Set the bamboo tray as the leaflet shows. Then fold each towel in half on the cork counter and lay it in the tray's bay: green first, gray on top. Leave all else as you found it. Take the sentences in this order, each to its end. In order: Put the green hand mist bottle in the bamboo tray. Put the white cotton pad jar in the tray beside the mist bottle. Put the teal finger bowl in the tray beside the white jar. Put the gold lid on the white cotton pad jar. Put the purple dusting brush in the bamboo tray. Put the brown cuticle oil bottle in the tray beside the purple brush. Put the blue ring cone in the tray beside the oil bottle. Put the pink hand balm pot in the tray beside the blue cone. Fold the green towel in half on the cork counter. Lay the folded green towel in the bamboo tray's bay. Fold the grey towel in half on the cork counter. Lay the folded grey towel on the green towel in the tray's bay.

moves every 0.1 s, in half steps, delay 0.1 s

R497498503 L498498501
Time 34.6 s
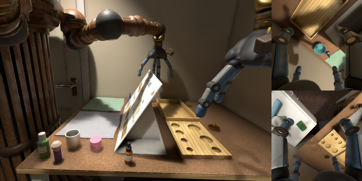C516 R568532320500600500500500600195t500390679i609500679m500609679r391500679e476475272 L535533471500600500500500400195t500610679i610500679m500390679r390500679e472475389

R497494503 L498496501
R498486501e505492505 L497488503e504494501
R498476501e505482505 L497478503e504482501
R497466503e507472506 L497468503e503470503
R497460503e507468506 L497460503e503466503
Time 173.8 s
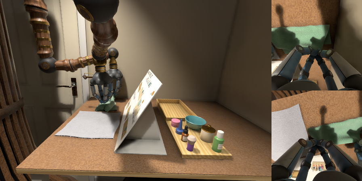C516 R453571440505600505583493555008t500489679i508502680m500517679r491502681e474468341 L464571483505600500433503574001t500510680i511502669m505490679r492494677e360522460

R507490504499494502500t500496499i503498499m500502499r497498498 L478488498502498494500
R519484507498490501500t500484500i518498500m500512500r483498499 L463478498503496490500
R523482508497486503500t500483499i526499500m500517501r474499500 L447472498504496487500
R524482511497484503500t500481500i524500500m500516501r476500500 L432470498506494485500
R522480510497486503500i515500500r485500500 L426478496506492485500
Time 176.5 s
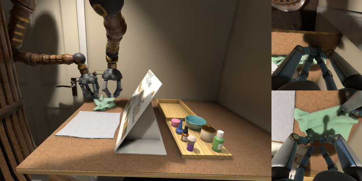C516 R463570460500600499552501585030t500474676i523500674m500524674r477500674e475460365 L426579481529595511425515564000t500510680i511503670m509490679r495493676e302508459

R497548495t500496502i506500503m500506503r494500503e485522508
R499542489e491516504
R502528480
R502512469
R503502466
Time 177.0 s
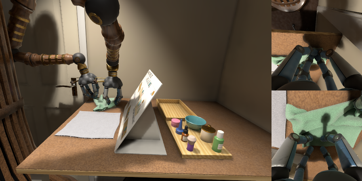C516 R464582460499600500551501586043t500468679i531500679m500531679r469500679e472465367 L426579481529595512425515565000t500510680i511503670m509490679r495493676e302508459

R504500464
R504498464
R506498464
R505498468
R504500472e507492481
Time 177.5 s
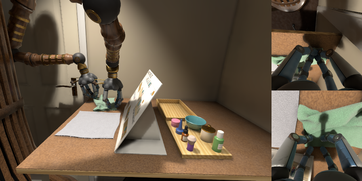C516 R466582450500600500551500586044t500468679i531500679m500532679r469500679e474466357 L426579481529595512425515565000t500510680i511503670m509490679r495493676e302508459

R501500482e505492491
hold
hold
hold
hold
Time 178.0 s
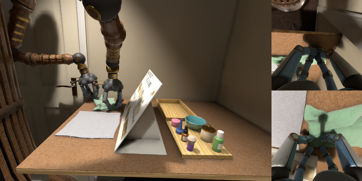C516 R466582447500600500551500586044t500468679i531500679m500532679r469500679e475465354 L426579481529595512425515565000t500510680i511503670m509490679r495493676e302507459

hold
R500498500
hold
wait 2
L499498498502498501500t500474481i486497490m495535472r527504477
Lt500495494i499497499m495513488r507504491
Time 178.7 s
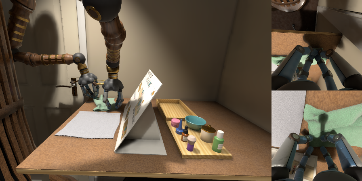C516 R466582447500600500551500586044t500468679i531500679m500532679r469500679e475465355 L426579481529595512425515564000t500510680i511503670m509490679r495493676e302508459

L499498498500498500500t500516500i514497507m496486500r482504502
Lt500520500i520498509m494477502r474504505
Lt500520501i523497510m494476502r469504507
Li512499504m494486501r482504504
Li504500501r493503501
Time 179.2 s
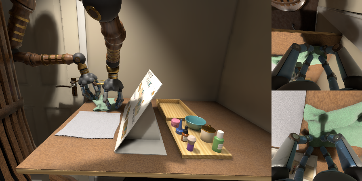C516 R466582447500600500551500586044t500468679i531500679m500532679r469500679e475465355 L426579481528595512424514563040t500530679i531500678m504470678r471498678e303508459

hold
Li499500500r501500500
L499496498
L502478499499502504500
L512458501498504508500
L536452506496506515500
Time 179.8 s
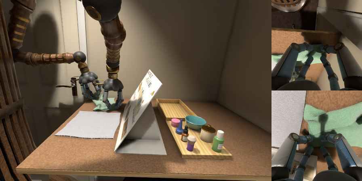C516 R466582447500600500551500586044t500468679i531500679m500532679r469500679e475465355 L427574481526596511425513564044t500532679i532500679m500468678r468500679e305509460

L562456509492508521500e626556518
L582478512492508523500e651554532
L591502515493506525500e660542530
R497500497 L590516513494506523500e654530507
R492502498 L581524508493506519500
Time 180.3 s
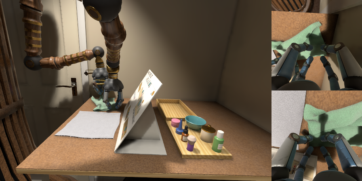C516 R467582447500600500551500586044t500468679i531500679m500532679r469500679e475465354 L448571485506600502428503569044t500532679i532500679m500468678r468500679e343521465

R490504497 L555536505496504513500
R493506496 L525548501
R497506497 L504546499500500500500
L496534499
L496520499
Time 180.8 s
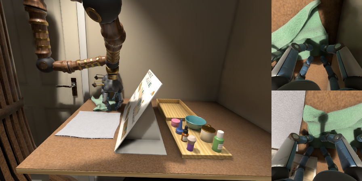C516 R466584447500600500551500586044t500469679i531500679m500532679r469500679e474466355 L456582486499600499429500570044t500532679i532500679m500468678r468500679e355522463

Rr499500500
Ri501499500
Lm500500501
Lt500499500m500499501
Rt500504500i496500500m500495500r504500500 L498502499t500495500i495500500m500504501r505500500
Lm500505500
Rt500505500 Lt500495500i495500500m500505500r505500500
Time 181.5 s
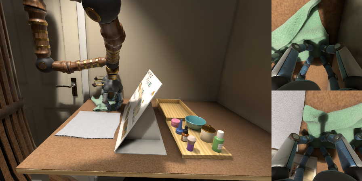C516 R466584447500600500551500586041t500470679i530500679m500531679r470500679e474466355 L456583486500600500429500570041t500530679i531500679m500469679r470500679e354522463

Rt500505500i495500500m500494500r504500500 Lt500495500i494500500m500506500r505500500
Rt500505500r504500500 Lt500495500i494500500m500506500r505500500
Rt500505500i495500500m500494499r504500500 Lt500494500i494500500m500507500r506500500
Rt500505500i495500500m500493499r505500500 L496504499t500494500i493500500m500508499r506500500
Rt500505500i494500500m500493499r505500500 Lt500494499i493500499m500503498r506500499
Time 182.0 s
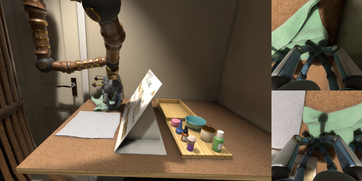C516 R466583447500600500551500586028t500477679i525500679m500525680r475500679e474466355 L456583486500600499429501570028t500521679i523500680m500474681r477500679e354522463

Rt500506499i494500499m500494499r505500500 Lt500494499i493500499r506500499
Rt500506500i493499499m500493499r505500500 Lt500494500i492500499r506500500
Rt500506500i493499499m500493499r505500500 Lt500495500m500501499r505500500
Rt500505500i494499499m499493499r505500500 Lt500495500i498501499r506500500
Rt500506500i493499499m499493499r506500500 Lt500494499r507500499
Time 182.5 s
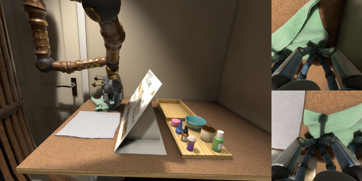C516 R466583447500600500551500586015t500485680i520501680m501519680r481500680e474466355 L456583486500600499429500570020t500515680i518499680m500474679r483500680e354522463

Rt500506500i498499499m499492499r506500500 Lt500494499r507500499
Rt500507499m499497499r507500499 Lt500497498i496501498m500502499r504501498
Rt500504498i495500498m499495498r505499498 Lt500487492i480501490m499519491r520501488
Rt500516491i479500489m499479488r521499488 Lt500477484i466501478m499533481r534501476
Rt500525483i466500478m499465476r535499476 Lt500471480i459501470m499539473r541501468
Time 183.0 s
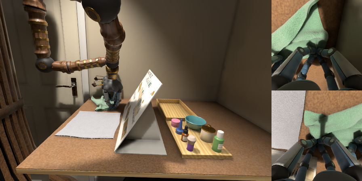C516 R466583447500600500551500586007t500488680i515501679m501515680r484501680e474466355 L456583486500600500429500570011t500512679i515499679m501481677r487498679e354522463

Rt500531478i461499470m499459468r542499467 Lm499534476
Rm500462470 Li461501471
Ri464499472m500463471
Rr539496469
Rr538495470
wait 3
R501490496501502496500 L501488498501500498500
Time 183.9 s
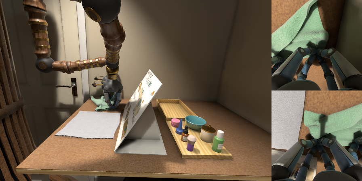C516 R466583447499600500551500586002t500490679i511500677m500511678r487505678e474466355 L456583486500600500429500570009t500511679i514499678m501482676r488498679e354522463

R502474494500506494500 L505474497501500496500
R502462492500508492500 L509462498502500494500
R502456494500508492500 L509456498500500492500
R502462494500508494500e511478497 L505460497500500492500
R501472496499506496500 L502470499
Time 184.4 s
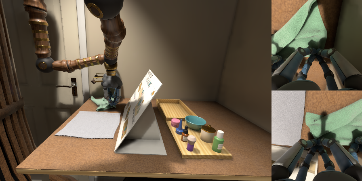C516 R467575447505600501556496583001t500490679i511500677m500511678r488505678e477462352 L458575486505600500429504570009t500511679i514498678m501482676r488498679e354522463

R499484496 L502484499501500498500
L500494500
hold
hold
hold
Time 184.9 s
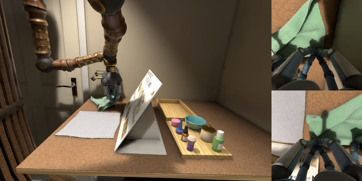C516 R467572446507600500558496582001t500490679i511500677m500511678r488505678e477460352 L459572485506600500429505570009t500511679i514498678m501482676r488498679e354522463

hold
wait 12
R499478496500504492500 L501478498500500492500
R498456493502508484500 L505454497500498484500
R496436493502512478500e514472496 L507434496502498478500
R494424490503514474500e516466502 L510422493501500473500
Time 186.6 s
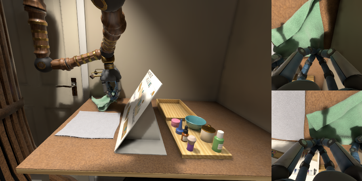C516 R467566446514599501561490579001t500490679i511500677m500511678r488505678e478459351 L461566485514599500429510570009t500511679i514498678m501482676r488498679e352522463

R499418489502512471500e517462507 L512418493499500473500
R503420490501510473500e513464512 L516418496499500473500
R506420493501508475500e512462516 L518418497499500473500
R508420492499506475500e512462518 L520418495501500473500
R510420493499506475500e511462520 L521416493501500475500
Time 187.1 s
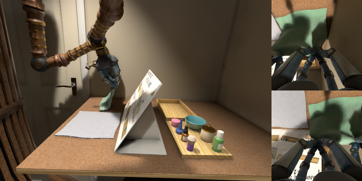C516 R469543444538592502563472572001t500490679i511500677m501511678r488505678e483449352 L466544484538592500434527570010t500511679i514498678m501481676r489497678e346522464

R512422493499504475500e511458520 L522416494501500475500
R514422494498502477500e511454520 L524418496501500475500
R514426494498500479500e510456517 L524422496500498477500
R512442495499500483500 L518438497499498483500
R508460494499502487500 L513456497499500487500
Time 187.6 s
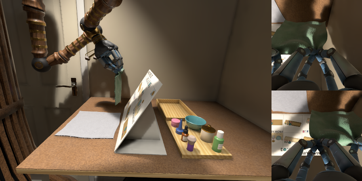C516 R474521443558582501557459571001t500490679i511500677m501511678r488505678e486436357 L473521483557582500441541570010t500511679i514498678m502481677r489497678e348522464

R504478495 L507476498
R499492496499500498500
hold
R497500497
hold
